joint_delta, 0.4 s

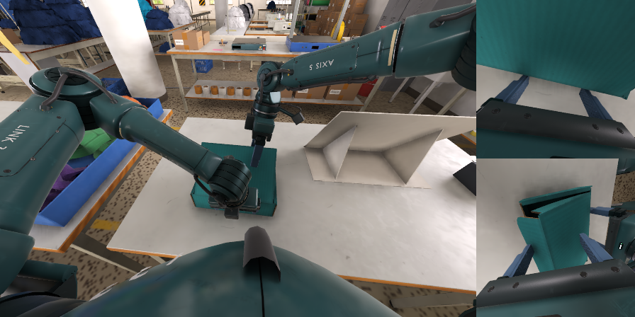R joints 117 8 -126 79 -40 68 139, 464 -6 958, -19 13 -97, -98 -2 19, 91. L joints 97 19 -112 127 -111 75 112, 334 39 856, 25 0 -97, -1 -100 0, 100. Torso joints 356. Base. Head 6 45. Camera 110 8 1286, 70 7 -71, 10 -99 0

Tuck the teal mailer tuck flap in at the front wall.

R466497481520480452507499 L498500498496493500502500 B500500500
